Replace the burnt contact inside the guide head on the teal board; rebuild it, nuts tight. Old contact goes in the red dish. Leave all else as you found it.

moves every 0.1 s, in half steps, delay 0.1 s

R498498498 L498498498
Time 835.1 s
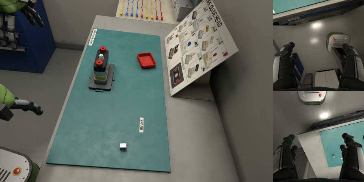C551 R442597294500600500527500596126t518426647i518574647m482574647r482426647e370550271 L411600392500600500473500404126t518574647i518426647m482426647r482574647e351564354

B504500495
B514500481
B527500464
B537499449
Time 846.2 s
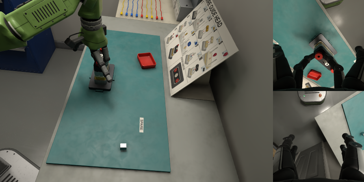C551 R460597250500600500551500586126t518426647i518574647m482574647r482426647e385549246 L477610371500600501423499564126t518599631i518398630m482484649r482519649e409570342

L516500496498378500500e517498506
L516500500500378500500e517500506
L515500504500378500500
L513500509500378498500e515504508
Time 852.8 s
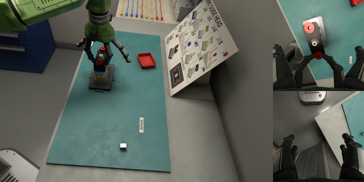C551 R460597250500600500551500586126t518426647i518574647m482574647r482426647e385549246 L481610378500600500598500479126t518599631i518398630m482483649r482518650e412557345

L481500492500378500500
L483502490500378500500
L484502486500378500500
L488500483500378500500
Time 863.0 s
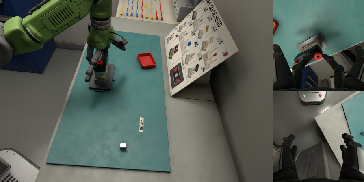C551 R460597250500600500551500586126t518426647i518574647m482574647r482426647e385550246 L483610372500600500446500416126t518599631i518397629m482479649r482521649e417575344

Lm500500499r500499499
Lm500503498r500497498
hold
hold
Lm500500499r500500499
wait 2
L493492495500550500500
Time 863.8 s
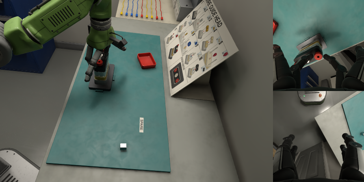C551 R460597250500600500551500586126t518426647i518574647m482574647r482426647e385550246 L483610372500600500445500416126t518599631i518397629m482477647r482523647e417575344

L487488489500600500500
L480490488500620500500
L477494491500622500500
L477496497500622500500
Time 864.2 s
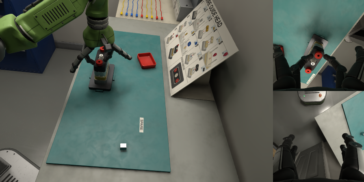C551 R460597250500600500551500586126t518426647i518574647m482574647r482426647e385550246 L481609370500600500405500470126t518599631i518397629m482477647r482523647e414573343

L480498500500622500500i500499499
L480498504500620502500
L481498508500620502500
L483498512500620500500
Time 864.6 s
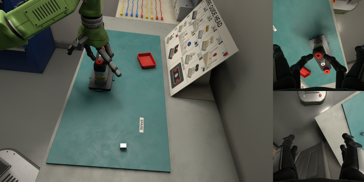C551 R460597250500600500551500586126t518426647i518574647m482574647r482426647e385550246 L477608370500600500417500555126t518599631i518397629m482477647r482523647e410569342

L486498516500622500500
L490498517500622500500
L494498519500622500500
L498498518500620500500
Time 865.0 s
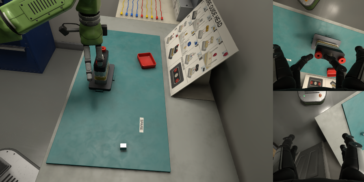C551 R460597250500600500551500586126t518426647i518574647m482574647r482426647e385550246 L475608374500600500491500600126t518599631i518397629m482477647r482523647e407565342

L502498516500620500500
L506498515500622500500
L510498513500622498500
L511496511500622498500
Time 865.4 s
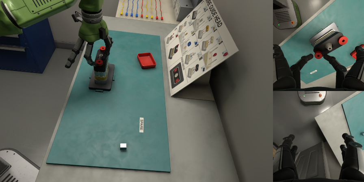C551 R460597250500600500551500586126t518426647i518574647m482574647r482426647e385550246 L477609377499600499572501570126t518599631i518397629m482477647r482523647e409560344

L513496507502620498500
L514496502502620498500
L516498498500622500500
L515500494500622500500
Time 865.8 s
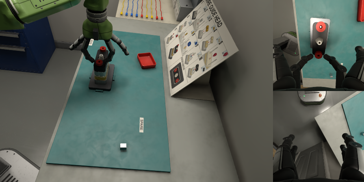C551 R460597250500600500551500586126t518426647i518574647m482574647r482426647e385550246 L480608379499600500599501489126t518599631i518397629m482477647r482523647e411555345

L515502490500622498500
L511504487500620498500
L506504485500612498500
L501504490500572500500e504500498
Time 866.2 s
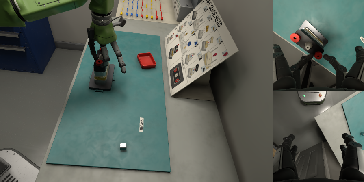C551 R460597250500600500551500586126t518426647i518574647m482574647r482426647e385550246 L484609377499600500554500416126t518599631i518397629m482477647r482523647e413551345

L500500496500528500500e504504500
hold
hold
Lm500508500r500492500
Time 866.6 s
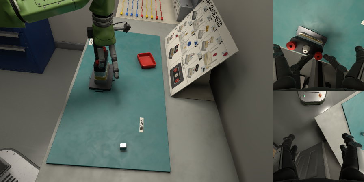C551 R460597250500600500551500586126t518426647i518574647m482574647r482426647e385550246 L484610376499600500534500406126t518599631i518397629m482477647r482523647e414551344

Lm500510500r500490500
Lm500510500r500490500
Lm500511499r500489499
Lm500512498r500487498
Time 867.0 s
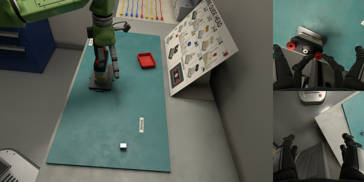C551 R460597250500600500551500586126t518426647i518574647m482574647r482426647e385550246 L484610376499600500534500406126t518599631i518397629m482482648r482518648e414551344

Lm500513497r500487497
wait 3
L493500507500450500500
L487500512500402500500
L483500512500380500500
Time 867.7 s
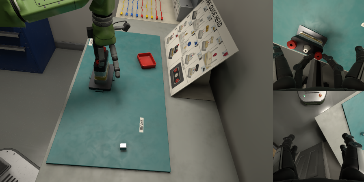C551 R460597250500600500551500586126t518426647i518574647m482574647r482426647e385550246 L484610376499600500546500411126t518599631i518397629m482483649r482518649e414552345

L481500508502378500500
L478500505502376500500
L478500501500378500500
L477502497500378500500
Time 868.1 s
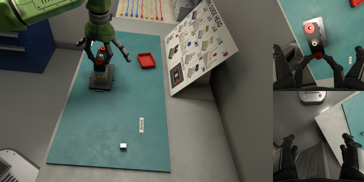C551 R460597250500600500551500586126t518426647i518574647m482574647r482426647e385550246 L481609379500600500598500479126t518599631i518397629m482483649r482518649e412557345

L479502492500378500500
L480500488500378500500
L484500486500378502500
L488500483500378502500
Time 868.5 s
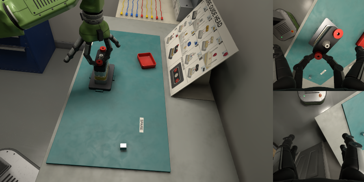C551 R460597250500600500551500586126t518426647i518574647m482574647r482426647e385550246 L477609378500600500578500563126t518599631i518397629m482483649r482518649e409562344

L492502481500378500500
L496502480500378500500
L500500480498378500500
L504500481498378500500e506508497
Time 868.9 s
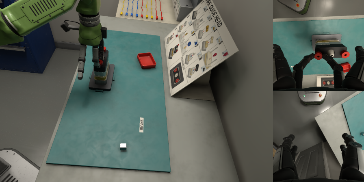C551 R460597250500600500551500586126t518426647i518574647m482574647r482426647e385550246 L475609374500600501499499600126t518599631i518397629m482483649r482518649e408568342

L508500483500378500500e508500497
L511500487500378502500e510500499
Re502500500 L513500488500378500500e516504502
L515500494498378500500
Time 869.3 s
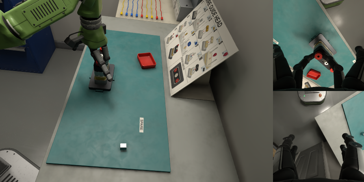C551 R460597250500600500551500586126t518426647i518574647m482574647r482426647e385550246 L477609371500600501422499562126t518599631i518397629m482483649r482518649e409569342

L516500498498378500500e517500506
L516500502500380500500e515496504
L515500504500380500500
L513500509500378498500
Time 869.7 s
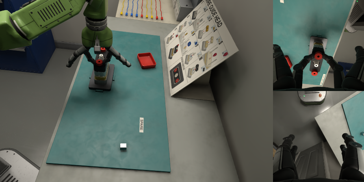C551 R460597250500600500551500586126t518426647i518574647m482574647r482426647e385550246 L481609370499600500402499478126t518599631i518397629m482483649r482518649e413569342

L511500511500386498500e515510508
L505500507500428500500e507502505
L498500504500472500500e502502502
L496500500
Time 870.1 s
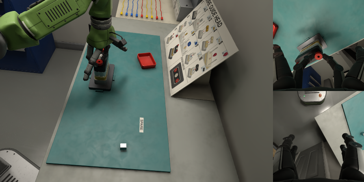C551 R460597250500600500551500586126t518426647i518574647m482574647r482426647e385550246 L484609372499600500443499418126t518599631i518397629m482483649r482518649e416570344

hold
Lm500496500r500502500
Lm500493500r500504500
Lm500491500r500505500
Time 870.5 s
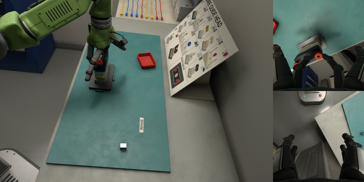C551 R460597250500600500551500586126t518426647i518574647m482574647r482426647e385550246 L484610372499600500446499416126t518599631i518397629m482481649r482519649e416571344

Lm500495500r500503500
Lm500500499r500501499
Lm500502498r500500498
Lr500500498
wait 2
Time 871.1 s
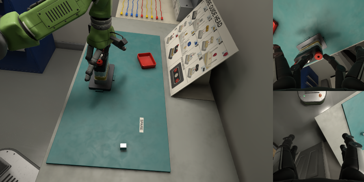C551 R460597250500600500551500586126t518426647i518574647m482574647r482426647e385550246 L483610372499600500445499416126t518599631i518397629m482477647r482522647e416571344

hold
L493494493500550500500
L486488487500600500500
L480490488500620500500
L479492492500622498500
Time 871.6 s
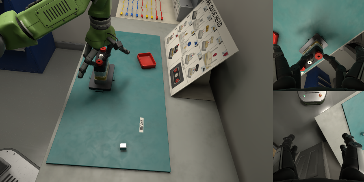C551 R460597250500600500551500586126t518426647i518574647m482574647r482426647e385550246 L483609371499600500420499440126t518599631i518397629m482477647r482522647e414569343

L477496497500622500500
L478498501500620500500
L480500504500620500500
L481498508500622500500
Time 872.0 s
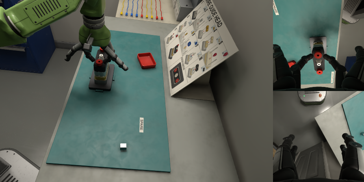C551 R460597250500600500551500586126t518426647i518574647m482574647r482426647e385550246 L479608370500600500403500525126t518599631i518397629m482477647r482522647e410566341

L483498512500622502500
L485498514500622502500
L490498515500620500500
L494498517500620500500
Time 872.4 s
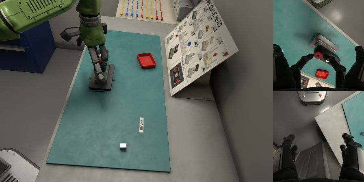C551 R460597250500600500551500586126t518426647i518574647m482574647r482426647e385550246 L476608372500600500459500591126t518599631i518397629m482477647r482522647e407562341

L498498518500622500500
L502496518500622500500
L506498515500620500500
L510498513500620498500
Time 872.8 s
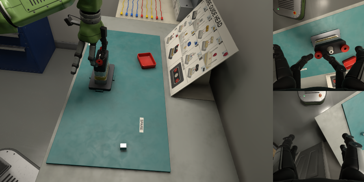C551 R460597250500600500551500586126t518426647i518574647m482574647r482426647e385550246 L476608376499600500545501589126t518599631i518397629m482477647r482522647e407557343

L513498511500622498500e515486508
L513496507500622498500e517492508
L514496502502622500500
L516498498502622500500
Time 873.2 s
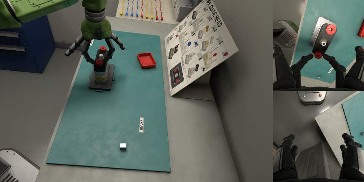C551 R460597250500600500551500586126t518426647i518574647m482574647r482426647e385550246 L479608379499600499598501522126t518599631i518397629m482477647r482522647e410554345

Re502498500 L515500494500622498500e514494502
L513502490498620498500e512496501
L511504487500620500500e510498499
L508504485500614498500e507500495
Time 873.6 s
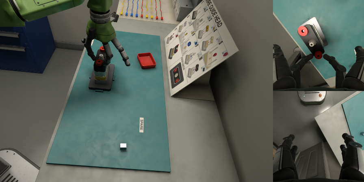C551 R460597250500600500551500586126t518426647i518574647m482574647r482426647e385550246 L482609378499600500578500438126t518599631i518397629m482477647r482522647e413552345

L501504490500572498500e504504498
L497500494500528500500
L498498498500504500500
hold
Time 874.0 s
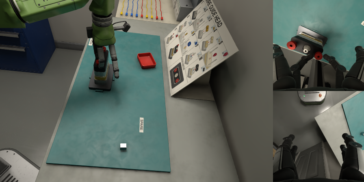C551 R460597250500600500551500586126t518426647i518574647m482574647r482426647e385549246 L484610376499600500534500406126t518599631i518397629m482477647r482522647e413552344

Lm500508499r500491499
Lm500511499r500489499
hold
Lm500511499r500489499
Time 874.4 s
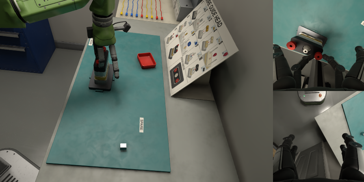C551 R460597250500600500551500586126t518426647i518574647m482574647r482426647e385549246 L484610376499600500535500406126t518599631i518397629m482481647r482519647e414552344

Lm500512499r500488498
Lm500513498
Lr500488497
hold
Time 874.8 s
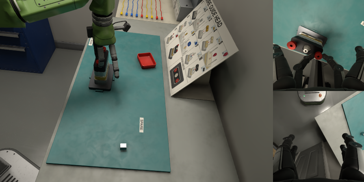C551 R460597250500600500551500586126t518426647i518574647m482574647r482426647e385549246 L484609376499600500535500406126t518599631i518397629m482482649r482518649e414552344

hold
hold
L493502505500450500500
L487502512500400500500
L483502512500380500500
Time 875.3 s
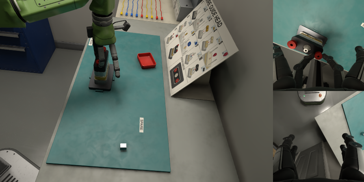C551 R460597250500600500551500586126t518426647i518574647m482574647r482426647e385549246 L484609376499600500546500411126t518599631i518397629m482482650r482518649e414552345

L481502508502378500500
L478500505502376500500
L478500501500376500500
L479502496500376500500
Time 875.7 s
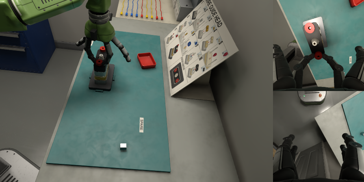C551 R460597250500600500551500586126t518426647i518574647m482574647r482426647e385549246 L481609379500600500598500479126t518599631i518397629m482482650r482518649e412557345

L481502492500376500500
L482502488500376500500
L484502486500378502500
L488502483500378502500
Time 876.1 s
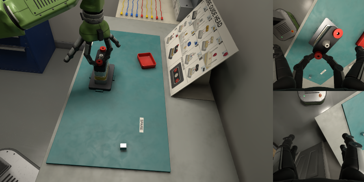C551 R460597250500600500551500586126t518426647i518574647m482574647r482426647e385549246 L477609378500600500578500563126t518599631i518397629m482482650r482518649e409563344

L492502481500376500500
L496502480500376500500
L500502480500376502500
L504502481500376502500e508510497
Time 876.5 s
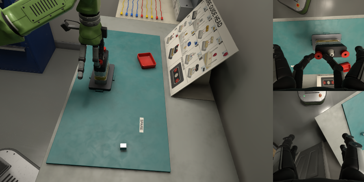C551 R460597250500600500551500586126t518426647i518574647m482574647r482426647e385549246 L475609374500600500500500600126t518599631i518397629m482482650r482518649e408568343

L508502483498378500500e508500497
L511502487500378500500e510498499
L513502488500376500500e514498500
L515502492500376500500e512498503
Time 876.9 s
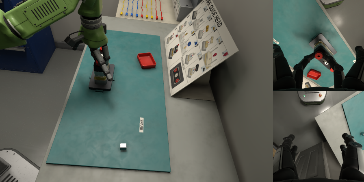C551 R460597250500600500551500586126t518426647i518574647m482574647r482426647e385549246 L477609371500600500422499563126t518599631i518397629m482483650r482519650e409569342

L516500498500378500500e517502504
L516500502500378500500
L515498504500376498500e517500508
L513494509500376498500e513494509
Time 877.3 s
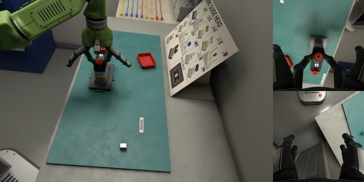C551 R460597250500600500551500586126t518426647i518574647m482574647r482426647e385550246 L481609370499600501402499479126t518599631i518397629m482483650r482519650e413570342

L509492511500386498500
L503492508500428498500
hold
L496496500500496500500
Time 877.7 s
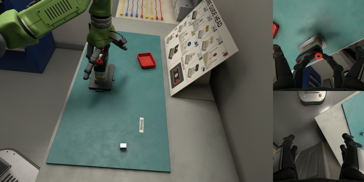C551 R460597250500600500551500586126t518426647i518574647m482574647r482426647e385550246 L484608372499600500444500417126t518599631i518397629m482483650r482519650e416569344

hold
hold
L493478493500510500500
L486464484500526500500
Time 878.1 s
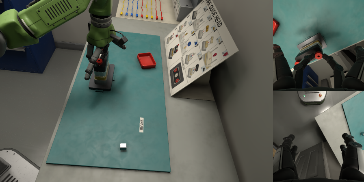C551 R460597250500600500551500586126t518426647i518574647m482574647r482426647e385550246 L484608372499600500445499416126t518599631i518397629m482483650r482519650e416569344

L469478461500558500500
L451506439500590500500
L444540430500608500500
L448566434500614500500
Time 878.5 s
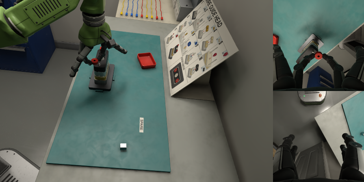C551 R460597250499600500551500586126t518426647i518574647m482574647r482426647e385550246 L478605365500600500417500444126t518599631i518397629m482483650r482519650e409567340

L457588445498616502500
L467598460498610502500
L479598476498584500500
L488588487498554500500
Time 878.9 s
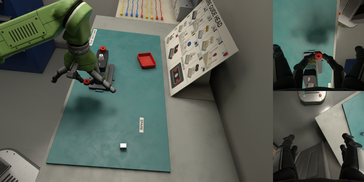C551 R460597250500600500551500586126t518426647i518574647m482574647r482426647e385549246 L469622353499600500403499524126t518599631i518397629m482483650r482519650e397575333

L493564495500526498500
L496538498500508498500
L496514498
hold
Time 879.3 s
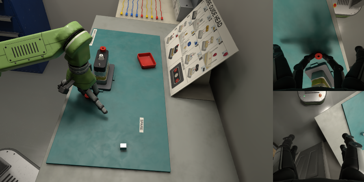C551 R460597250500600500551500586126t518426647i518574647m482574647r482426647e385550246 L468637352499600500412500548126t518599631i518397629m482483650r482519650e393580332

hold
L498500500
Lm500495500r500502500
Lm500492500r500504500
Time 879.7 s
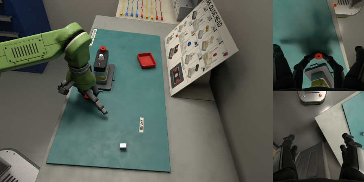C551 R460597250500600500551500586126t518426647i518574647m482574647r482426647e385549246 L468637351500600500412500547126t518599631i518397629m482483650r482519650e393580332

Lm500490500r500505500
Lm500495500r500503500
Lm500501499r500501499
Lm500503498r500500498
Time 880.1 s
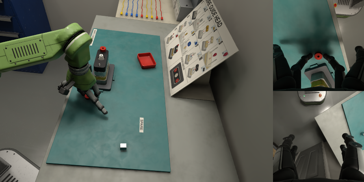C551 R460597250500600500551500586126t518426647i518574647m482574647r482426647e385549246 L468637352499600500412500547126t518599631i518397629m482474650r482523650e393580332

Lm500503498r500500498
Lm500501498r500500498
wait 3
L496474498502504500500
L498448500502512500500
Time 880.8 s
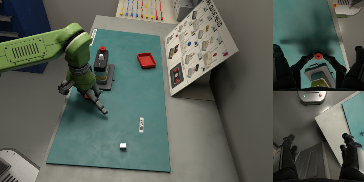C551 R460597250500600500551500586126t518426647i518574647m482574647r482426647e385550246 L468637352500600500412500547126t518599631i518397629m482477647r482522647e393580332

L498436504500540500500
L501436508500570500500
L502436514500594500500
L506436517500608500500
